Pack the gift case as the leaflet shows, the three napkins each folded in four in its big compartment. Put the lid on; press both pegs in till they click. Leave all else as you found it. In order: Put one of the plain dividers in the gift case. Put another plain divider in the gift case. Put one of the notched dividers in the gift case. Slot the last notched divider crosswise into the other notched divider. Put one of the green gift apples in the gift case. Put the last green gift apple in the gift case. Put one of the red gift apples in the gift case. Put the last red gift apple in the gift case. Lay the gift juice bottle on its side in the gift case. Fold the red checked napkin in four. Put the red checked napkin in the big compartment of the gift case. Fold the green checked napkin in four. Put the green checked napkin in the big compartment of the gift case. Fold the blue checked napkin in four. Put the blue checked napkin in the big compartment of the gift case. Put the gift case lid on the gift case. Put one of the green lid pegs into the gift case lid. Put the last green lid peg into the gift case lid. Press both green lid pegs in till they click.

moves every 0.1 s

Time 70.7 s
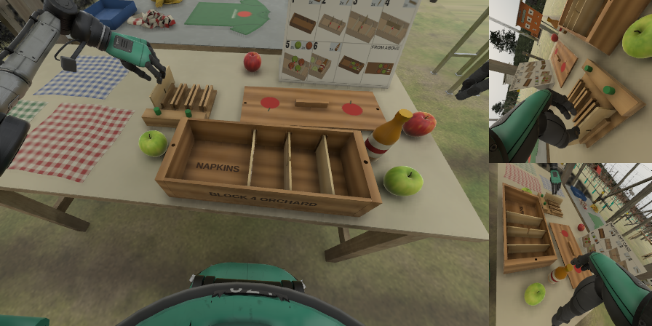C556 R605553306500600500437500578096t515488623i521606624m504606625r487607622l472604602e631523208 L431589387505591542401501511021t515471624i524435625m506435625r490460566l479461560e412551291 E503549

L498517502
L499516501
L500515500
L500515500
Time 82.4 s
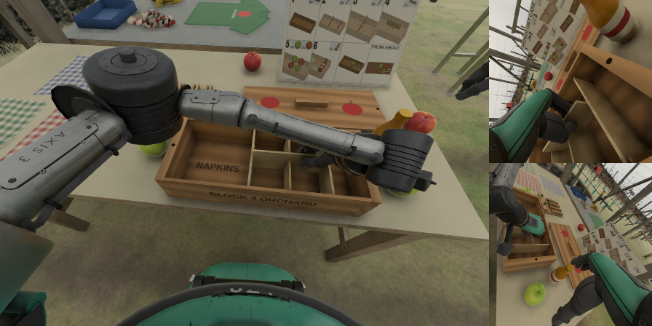C556 R605553306500600500437500578096t515488623i521606624m504606625r487607622l472604602e631523208 L539595314460591512483505402000t515461623i524448625m506448625r490457556l478458551e471542300 E503549

L500505500e499509499
L499506499
L499506500
L500505500e500508498
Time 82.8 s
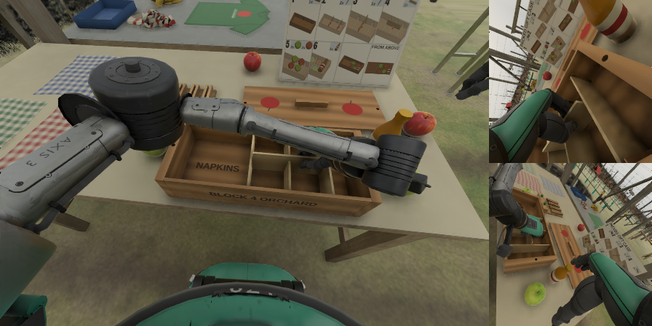C556 R605553306500600500437500578096t515488623i521606624m504606625r487607622l472604602e631523208 L539598314460591512483505402000t515461623i524448625m506448625r490457556l478458551e471545300 E503549

L500505500e499511498
L500505499e499512498
L500506500e499510498
L500506500e500506499
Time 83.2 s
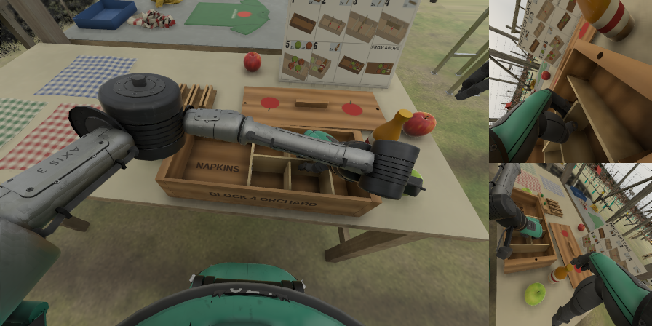C556 R605553306500600500437500578096t515488623i521606624m504606625r487607622l472604602e631523208 L539600314460591512483505402000t515461623i524448625m506448625r490457556l478458551e471549299 E503549

L500505500
L500505499
L500503500
hold
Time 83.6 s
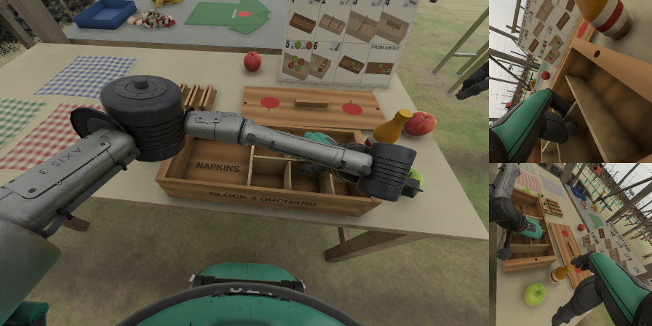C556 R605553306500600500437500578096t515488623i521606624m504606625r487607622l472604602e631523208 L539602314460591512483506402000t515461623i524448625m506448625r490457556l478458551e471550299 E503549

L500500500
hold
hold
hold
hold
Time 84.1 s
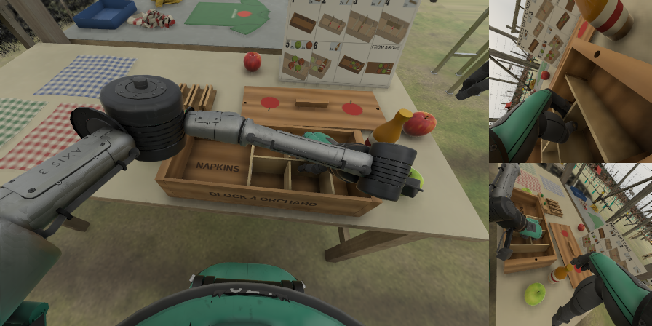C556 R605553306500600500437500578096t515488623i521606624m504606625r487607622l472604602e631523208 L539601314460591512483505402000t515461623i524448625m506448625r490457556l478458551e471550299 E503549

hold
L499500500t504466482i496518491m498520487
Lt500491497i499504498m500505497
Lt500501500i501500500m500499500
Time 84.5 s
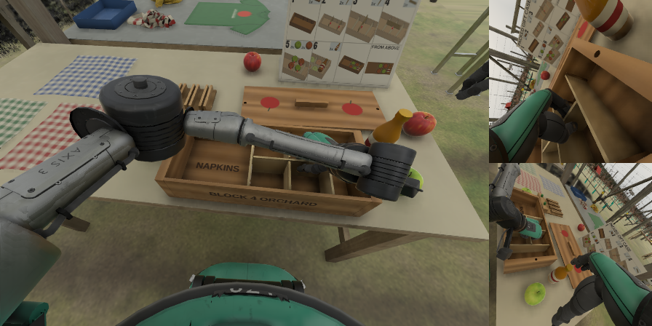C556 R605553306500600500437500578096t515488623i521606624m504606625r487607622l472604602e631523208 L539601314460591512483505402000t515462623i523447625m507447625r490457556l478458551e471550299 E503549

Lt500501500i501499500m500499500
Lt500501500i500499500m499499500
Lt500500499
Lt500502499i500497499m500497499
Lt500503499
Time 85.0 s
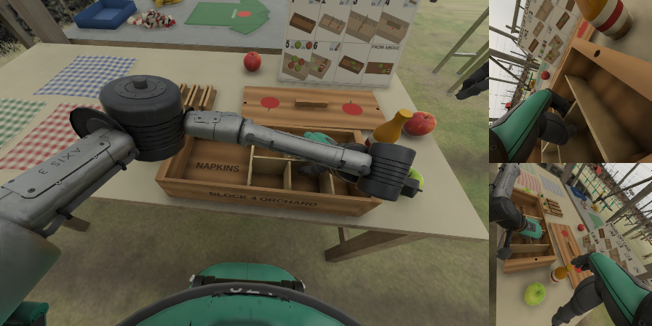C556 R605553306500600500437500578096t515488623i521606624m504606625r487607622l472604602e631523208 L539602314460591512483505402004t515464623i523445625m506445625r490457556l478458551e471550299 E503549

L500499500t500505500i500495500m500494500r500501502l500501501
Lt500503501r500501504
Lt500503502i500495501m500494501l501502505
Lt500502501r500501506l500500504
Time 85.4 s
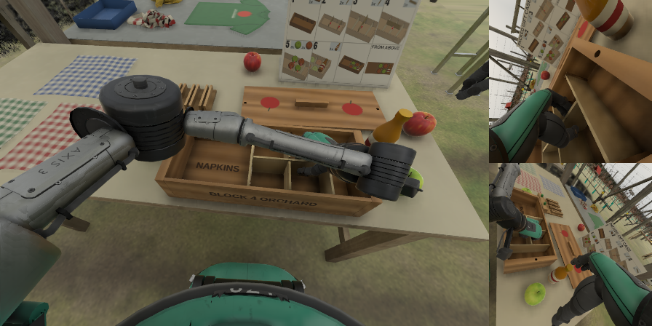C556 R605553306500600500437500578096t515488623i521606624m504606625r487607622l472604602e631523208 L539601314460591512483505402015t515469624i523439625m506439625r490459559l478460553e471550299 E503549

Lt500502500i500496500m500497500l500501503
Lt500501500m500498500r500501505l500500502
L500499499r500500502
Lr500500502l501500502
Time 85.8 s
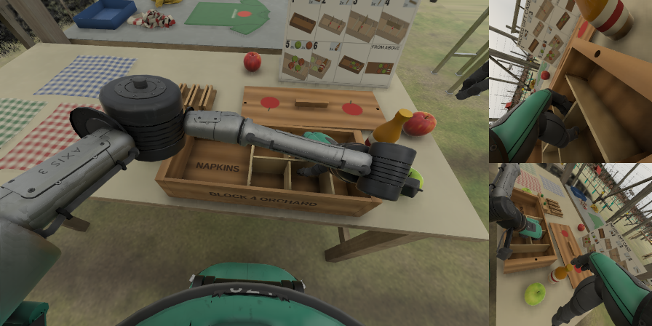C556 R605553306500600500437500578096t515488623i521606624m504606625r487607622l472604602e631523208 L539601314460591512483505402020t515471624i523435625m506435625r490460565l478460557e471550299 E503549

hold
hold
L500496500l500500501
L500492500
L500485500
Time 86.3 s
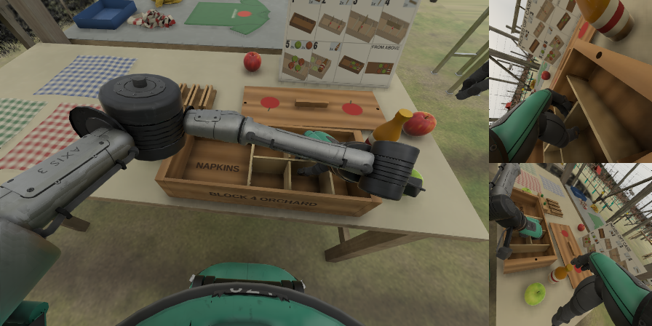C556 R605553306500600500437500578096t515488623i521606624m504606625r487607622l472604602e631523208 L539600314459591512483505402021t515471624i523435625m506435625r490460566l479461559e471549299 E503549

L499479501t500503500i500498500m500497500
L498473501
L496471502i500497501
L493473503t501504500i500496500m500497500e493483505
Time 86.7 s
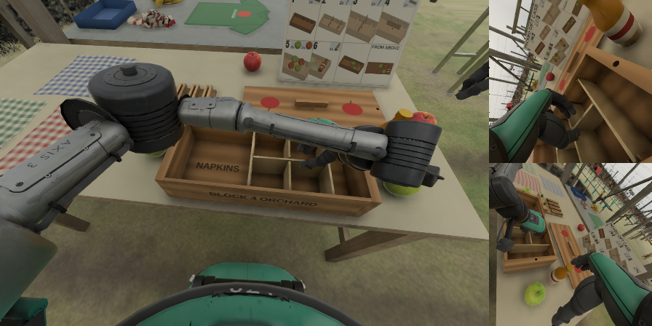C556 R605553306500600500437500578096t515488623i521606624m504606625r487607622l472604602e631523208 L539590314460591512483505402026t514474624i523433625m506432625r490460566l479461559e470546300 E503549

L488477505e489480506
L485481506t500505500i500496500m500495500e485478506
L482484507t500502500i500498500m500498500e483477505
L481486507t500505500i500495500m500495500e480475505
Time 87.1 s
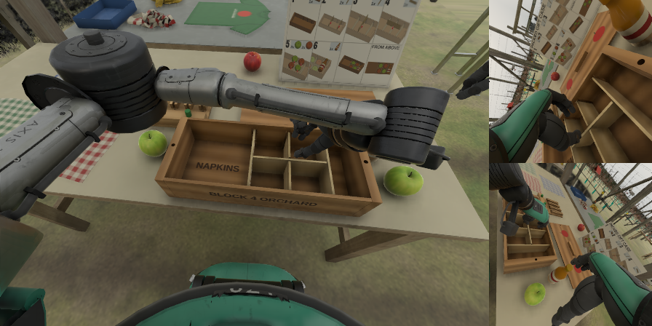C556 R605553306500600500437500578096t515488623i521606624m504606625r487607622l472604602e631523208 L533582317460591512483506402035t515478624i523429625m506428625r490460566l479461559e464537303 E503549

L479488508t500502500i500497500m500498500e479475504
L476489508500501500500t500506500i500494500m500494500e474476503
L473490508499503499500t500502500i500498500m500498500e468474501
L467492508498506497500t500506500i500494500m500494500e456474499
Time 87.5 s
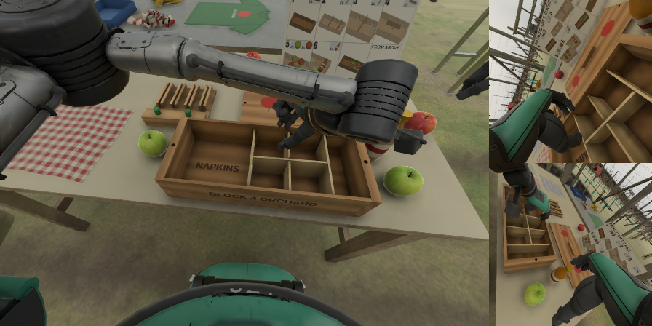C556 R605553306500600500437500578096t515488623i521606624m504606625r487607622l472604602e630523208 L524578320461591513481506402045t515483624i523423625m506423626r490460566l479461559e454527304 E503549

L461495508496508496500t500502500i500498500m500498500e446479496
L456497508495510495500t500507500i500494500m500494500e436491492
L454499509495511495500t500502500i500499500m500498500e431499486
L453499509495512494500t500507500i500494500m500494500
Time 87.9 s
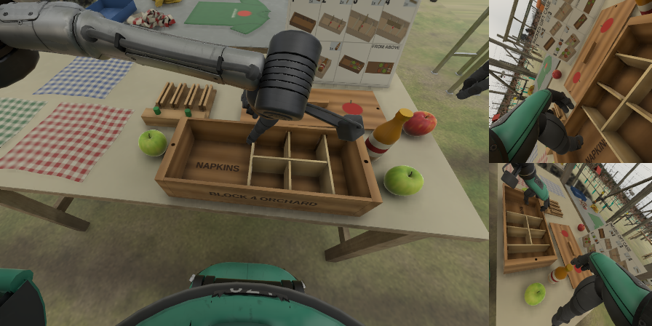C556 R605553306500600500437500578096t515488623i521606624m504606625r487607622l472604602e631523208 L508576323468594513468502405055t515488624i523418625m506418626r490460566l479461559e430522300 E503549

L453499509495512494500t500502500i500498500m500498500
L453499508495512494500t500507500i500493500m500494500
L452499509495512494500t500502500i500498500m500498500
L452500509495512494500t500507500i500494500m500494500
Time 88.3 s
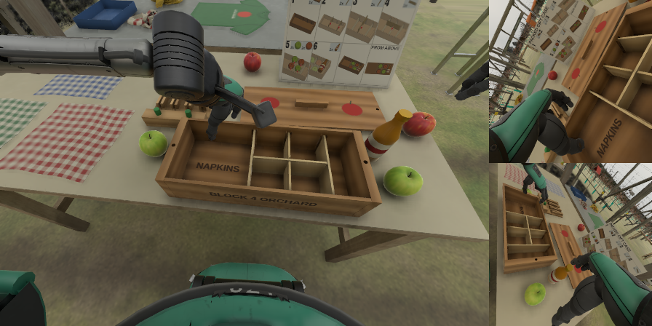C556 R605553306500600500437500578096t515488623i521606624m504606625r487607622l472604602e631523208 L489577326478597511453499412066t515493624i523413625m506413626r490460566l479461559e403526287 E503549

L452500509495512494500t500502500i500498500m500498500
L453499509495512494500t500507500i500493500m500493500
L453499510495512494500t500502500i500498500m500497500
L453499510496512494500t500507500i500493500m500493500
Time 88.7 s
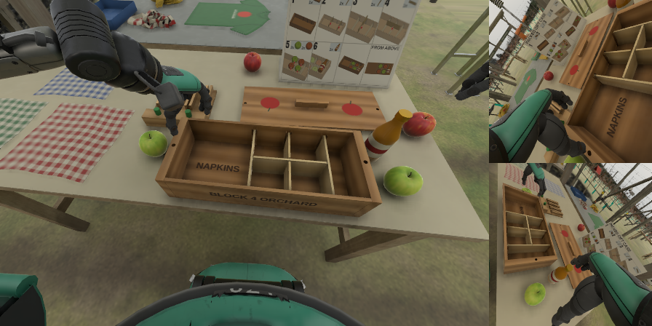C556 R605553306500600500437500578096t515488623i521606624m504606625r487607622l472604602e631523208 L471577330488599507438498421077t515499624i524407625m506407626r490460566l479461559e386531267 E503549

L453500510496512494500t500503500i500497500m500497500
L453500510496511494500t500505500i500495500m500495500
L455502509496511495500i500498500
L459505507496509496500
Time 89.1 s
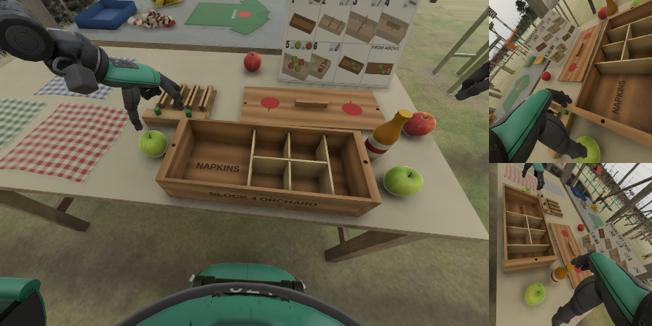C556 R605553306500600500437500578096t515488623i521606624m504606625r487607622l472604602e631523208 L452577333497600503427500432088t514505624i524402625m506402626r490460566l479461559e380533253 E503549

L464507506497507497500
L471509504498504499500
L478509502
L486508501500501500500
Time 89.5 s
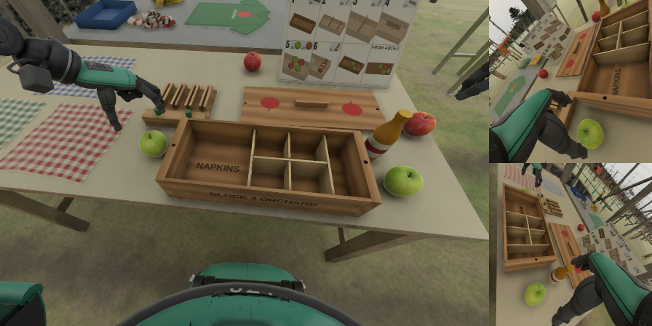C556 R605553306500600500437500578096t515488623i521606624m504606625r487607622l472604602e631523208 L440580335500600500422500437089t514505624i524402625m506401626r490460566l479461559e379534248 E503549

L492506500
hold
hold
L500499500
hold
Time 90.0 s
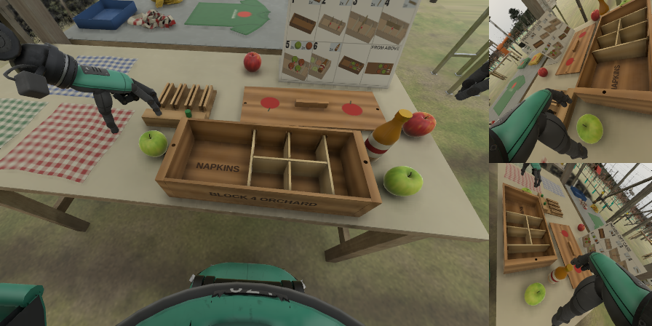C556 R605553306500600500437500578096t515488623i521606624m504606625r487607622l472604602e631523208 L438582335500600500422501437089t514505624i524402625m506401626r490460566l479461559e378534247 E503549

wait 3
Li499499500m500506499
Lt500503500i496496500m498529492
Lt501505499i494494499m499549471
Lt500506498i493495498m500543455
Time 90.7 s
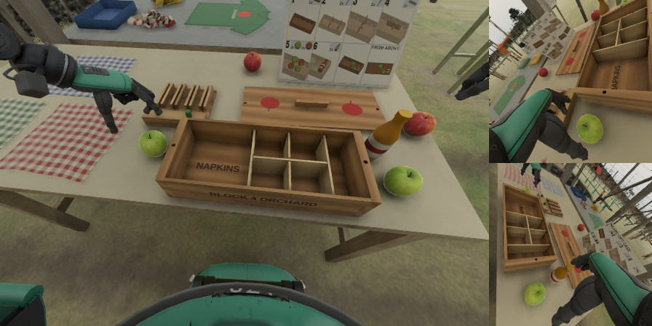C556 R605553306500600500437500578096t515488623i521606624m504606625r487607622l472604602e631523208 L438581335500600501422501437078t515508624i520397625m504434615r490460566l479461559e378534247 E503549

Lt500504499m502523461
Lm501506483
Lm500502493
Lm500500496
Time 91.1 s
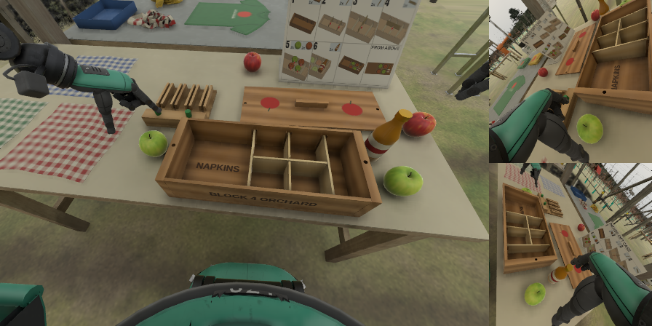C556 R605553306500600500437500578096t515488623i521606624m504606625r487607622l472604602e631523208 L438581335500600501422501437070t515512623i515397625m506457577r490460566l479461559e378534248 E503549

L500500500t501498501i500499500
L500503500
L500507500t500498501i500502501
L500513501t500496501i500504501
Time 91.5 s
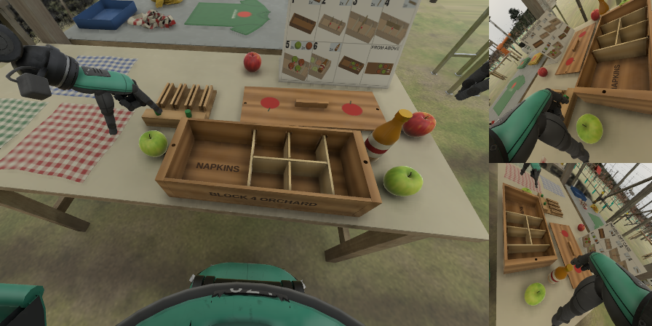C556 R605553306500600500437500578096t515488623i521606624m504606625r487607622l472604602e631523208 L438583335500600501422501437068t515510624i515397625m506456574r490460566l479461559e378534248 E503549

L500518501t500486503i500514503m500500498r500500498l500500499
L500522501499500501500t500496501i500501500m501500500r499500500l500501500
L501523501t500486502i500508501m500500499r500500498l500500499
L501522501t500505499i500490498m500500501r500500501l500500501
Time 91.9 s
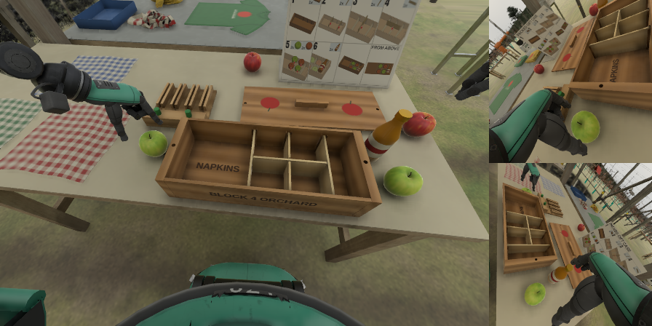C556 R605553306500600500437500578096t515488623i521606624m504606625r487607622l472604602e631523208 L438591335500600499422499437052t515500626i515410628m506456573r490460565l478461559e379535249 E503549

L500519501t500497500i500498499m499500500r501500500l501500500
L499516500t500488501i500508501m500500497r500499498l501500498
L500513500t500477501i500520501r500500497
L500512499t500510498i500490498m500500502r500500501l500500501
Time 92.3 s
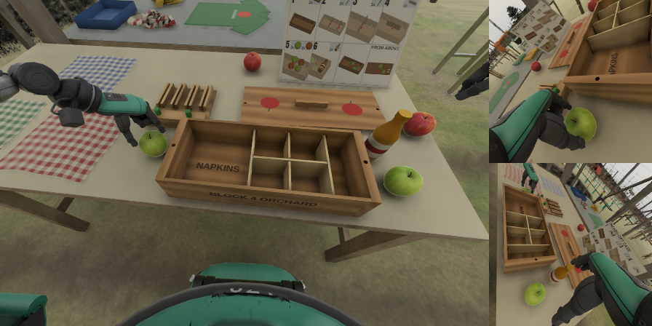C556 R605553306500600500437500578096t515488623i521606624m504606625r487607622l472604602e631523208 L438598336500600500422499437036t515488627i515418629m506456571r490459563l479461557e379536250 E503549

L500511499i500481496m500500502
L500510499t500521497i500480496m500500503
L500505501t500508498i500494498l500500501
L500502500t500501499i499500500
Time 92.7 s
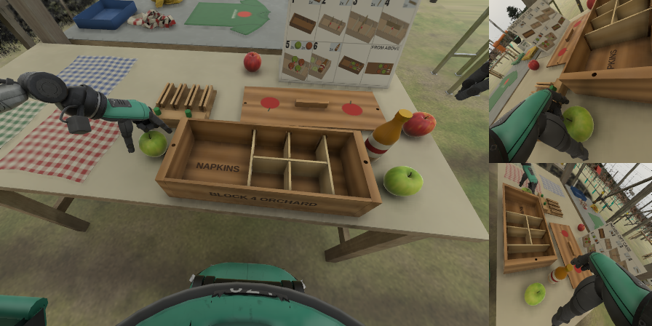C556 R605553306500600500437500578096t515488623i521606624m504606625r487607622l472604602e631523208 L438601336500600499422499437066t515508624i515398625m506457574r490460566l479461559e379537250 E503549

Lt500498500
Li500501500
hold
hold
Lt500493500i500506500
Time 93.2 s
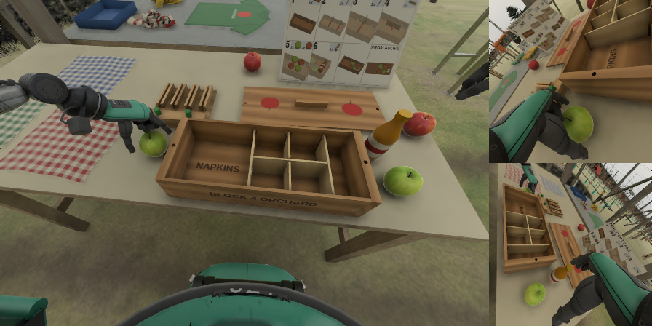C556 R605553306500600500437500578096t515488623i521606624m504606625r487607622l472604602e631523208 L438602336500600500422499437063t515506624i515400625m506457574r490460566l479461560e379537250 E503549

Lt500488500i500512500
Lt500488500i500513500
Lt500488500i500512500
Lt500495500i500505500
Lt500492500i501508500m500500498r500500498l500500498
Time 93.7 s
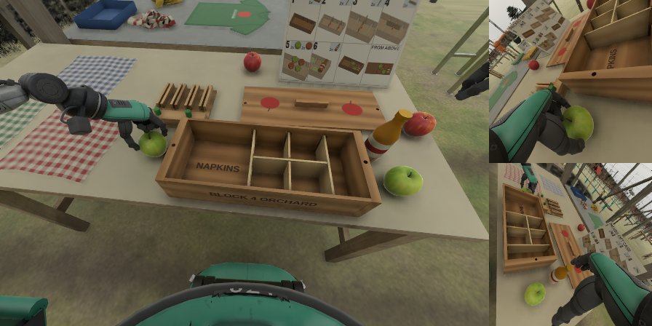C556 R605553306500600500437500578096t515488623i521606624m504606625r487607622l472604602e631523208 L438602336500600500422499437043t515493624i515414625m506457574r490460566l479461560e379537250 E503549

Lt500487500i501513500m500500497r500500497
Lt501485500i501514500m500500497l501500497
Lt501484499i501515499m500500497r500500497
Lm500500497r500500497l501499497
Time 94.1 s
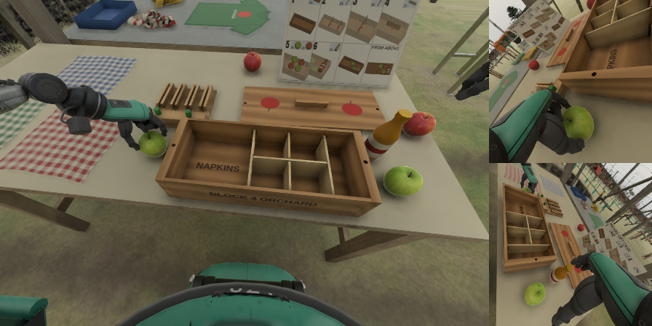C556 R605553306500600500437500578096t515488623i521606624m504606625r487607622l472604602e631523208 L438601336500600500422499437041t515492625i515416626m506456571r491460562l479461557e379537250 E503549

Lm500500497
Lm500500497r499500497l500500498
Lt501484499m500500497l500500498
Lm500500497r500499497l500500498
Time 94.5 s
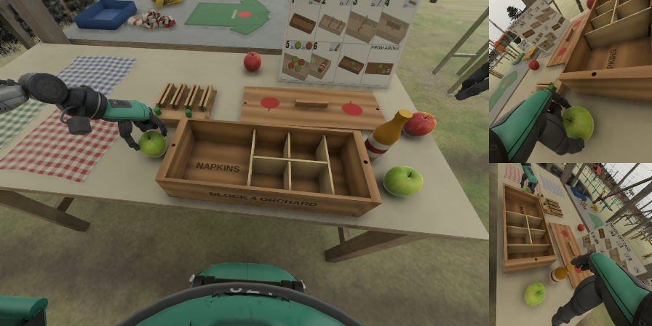C556 R605553306500600500437500578096t515488623i521606624m504606625r487607622l472604602e631523208 L438601336500600500422499437041t515492625i515416625m506456567r490460559l479460554e379537250 E503549

hold
Lm500499498r500499498l500499498
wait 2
L500499500m500499499r499498499l500499500
L500497500
L500493500
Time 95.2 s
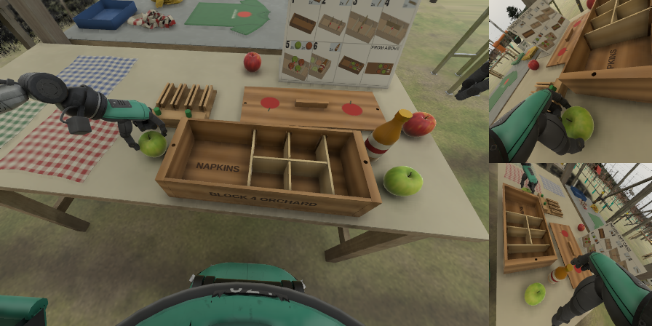C556 R605553306500600500437500578096t515488623i521606624m504606625r487607622l472604602e631523208 L438601336499600499422499437042t515492625i515416625m506455563r490457556l478458551e379537250 E503549

L500489500
L500484500
L500479500
L500473500
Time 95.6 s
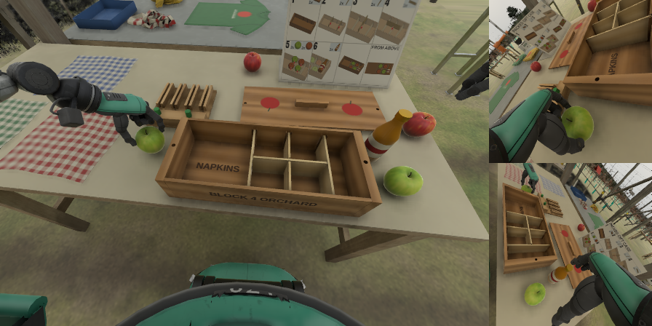C556 R605553306500600500437500578096t515488623i521606624m504606625r487607622l472604602e631523208 L438596335499600500422499437042t515492625i515416625m506455563r490457556l478458551e379536249 E503549

L500469500
L501467500
L502466500
L506468500
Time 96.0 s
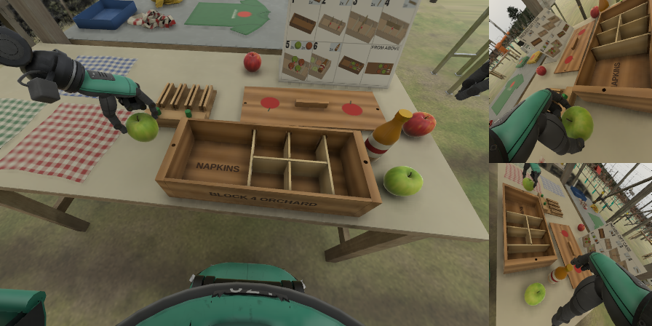C556 R605553306500600500437500578096t515488623i521606624m504606625r487607622l472604602e631523208 L438583336500600500422500437042t515492625i515416625m506455563r490457556l478458551e379534249 E503549

L512471500
L520476499
L526481498
L532487497
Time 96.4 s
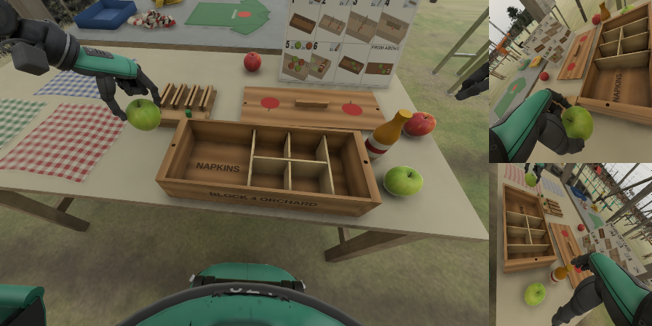C556 R605553306500600500437500578096t515488623i521606624m504606625r487607622l472604602e631523208 L445573335500600500422499437042t515492625i515416625m506455563r490457556l478458551e380533252 E503549

L536491497
L538495496e507496519
L540498495
L541499495
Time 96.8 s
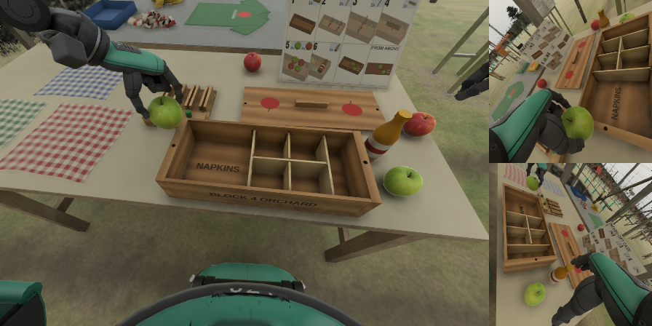C556 R605553306500600500437500578096t515488623i521606624m504606625r487607622l472604602e631523208 L460571334499600499422499437042t515492625i515416625m506455563r490457556l478458551e383532260 E503549

L541500495t502484499
L541499495
L541499495
L541500495501500499500e517494525
